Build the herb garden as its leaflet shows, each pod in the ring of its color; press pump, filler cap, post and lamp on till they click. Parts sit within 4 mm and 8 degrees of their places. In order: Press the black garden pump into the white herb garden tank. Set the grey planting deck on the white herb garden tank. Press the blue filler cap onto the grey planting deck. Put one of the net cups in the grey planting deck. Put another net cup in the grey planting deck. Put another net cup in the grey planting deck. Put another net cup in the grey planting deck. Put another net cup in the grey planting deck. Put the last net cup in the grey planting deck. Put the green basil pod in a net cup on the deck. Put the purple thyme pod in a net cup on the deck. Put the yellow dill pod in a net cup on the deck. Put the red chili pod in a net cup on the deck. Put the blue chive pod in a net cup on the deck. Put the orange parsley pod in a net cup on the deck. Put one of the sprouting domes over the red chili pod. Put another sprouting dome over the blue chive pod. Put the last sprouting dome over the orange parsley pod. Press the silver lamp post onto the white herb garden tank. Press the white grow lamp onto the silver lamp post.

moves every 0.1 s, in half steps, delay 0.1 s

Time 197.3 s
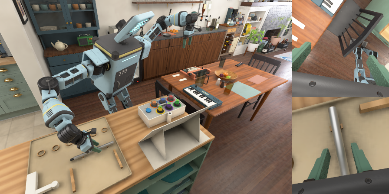C536 R438684377544586525550500413042e370608420 L594594575500600500442500419110e543556630

hold
hold
R500500500500500500460
R500500500500500500460
R500500500500500500460
hold
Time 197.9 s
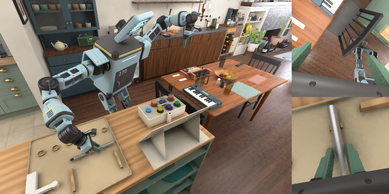C536 R438684377544586525550500413019e370608420 L594594575500600500442500419110e543555630

hold
hold
R500494500
R505472502496498502500
R512446507491494500500
R524440513484486499500
